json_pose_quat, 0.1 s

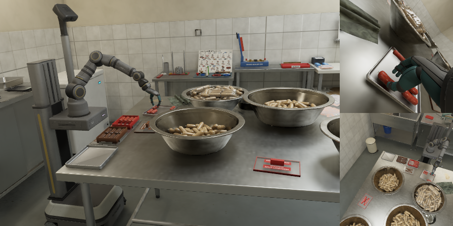R 564 122 899, 0 0 -100, 98 -22 0, 25, tips 13 20 105, 18 58 105, 3 58 105. Base. Camera 1143 -1673 1433, -25 92 -30, 97 24 -6
{"arm": {"position": [0.564, 0.122, 0.899], "rotation": [0.001, 0.780, 0.626, 0.002], "gripper": 0.025, "thumb": [0.013, 0.020, 0.105], "index": [0.018, 0.058, 0.105], "middle": [0.003, 0.058, 0.105]}, "base": [0.000, 0.000, 0.000]}

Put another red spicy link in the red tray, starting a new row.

{"arm": {"position": [0.564, 0.122, 0.887], "rotation": [0.002, 0.782, 0.623, 0.001], "index": [0.019, 0.057, 0.105]}}
